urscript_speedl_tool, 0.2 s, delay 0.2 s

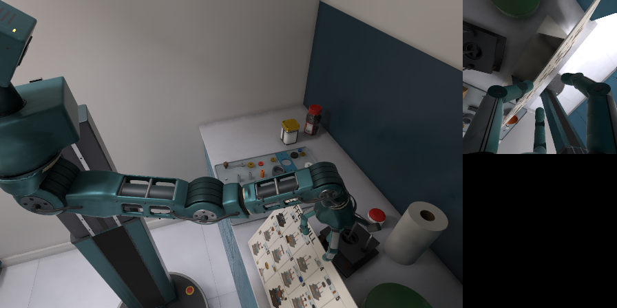R 221 685 383, -9 99 -14, -91 -14 -38, 63, tips 0 -22 153, 42 24 153, -42 24 153. Base. Camera 991, -3 68 73, 100 4 0

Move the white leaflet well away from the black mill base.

speedl(in_tool([-0.003, -0.009, 0.024, 0.08, -0.13, 0.12]), a=5)
rq_move(147)
set_thumb([0.000, 0.000, 0.000])
set_index([0.000, 0.000, 0.000])
set_middle([0.000, 0.000, 0.000])
set_base([0.000, 0.000, 0.00])
